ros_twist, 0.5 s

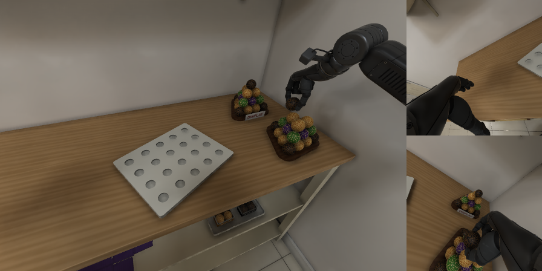R 557 -449 184, 0 0 -100, 100 -7 0, 25, tips 15 18 124, 15 72 126, 7 45 63, -10 42 56, -22 42 51. L 317 281 242, 0 0 -100, -88 -48 0, 96, tips 15 12 123, 21 -106 124, 4 -106 125, -13 -107 122, -28 -104 102. Base. Head -15 33. Camera 138 -23 452, 75 -21 -63, -25 -97 3

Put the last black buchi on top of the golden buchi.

right_twist: {linear: {x: -0.009, y: -0.094, z: -0.058}, angular: {x: 0.01, y: 0.00, z: -0.32}}
right_gripper: {position: 0.010}
right_thumb: {thumb_x: 0.000, thumb_y: 0.000, thumb_z: 0.000}
right_index: {index_x: 0.000, index_y: 0.000, index_z: 0.000}
right_middle: {middle_x: 0.000, middle_y: 0.000, middle_z: 0.000}
right_ring: {ring_x: 0.000, ring_y: 0.000, ring_z: 0.000}
right_little: {little_x: 0.000, little_y: 0.000, little_z: 0.000}
left_twist: {linear: {x: 0.000, y: -0.001, z: 0.000}, angular: {x: 0.00, y: 0.00, z: 0.00}}
left_gripper: {position: 0.096}
left_thumb: {thumb_x: 0.000, thumb_y: 0.000, thumb_z: 0.000}
left_index: {index_x: 0.000, index_y: 0.000, index_z: 0.000}
left_middle: {middle_x: 0.000, middle_y: 0.000, middle_z: 0.000}
left_ring: {ring_x: 0.000, ring_y: 0.000, ring_z: 0.000}
left_little: {little_x: 0.000, little_y: 0.000, little_z: 0.000}
cmd_vel: {linear: {x: 0.000, y: 0.000}, angular: {z: 0.000}}
head: {pan: 0.00, tilt: 0.00}
